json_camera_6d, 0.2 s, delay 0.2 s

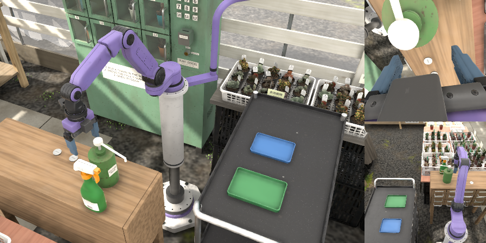R -335 72 1225, 1 74 67, -58 56 -60, 90. Camera 1965, -1 -74 -67
{"arm": {"position": [-0.335, 0.072, 1.225], "rotation": [0.817, 0.382, -0.431, -0.576, 0.555, -0.600], "gripper": 0.090}}

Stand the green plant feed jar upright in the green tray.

{"arm": {"position": [-0.283, 0.092, 1.216], "rotation": [0.810, 0.389, -0.439, -0.586, 0.551, -0.594], "gripper": 0.090}}
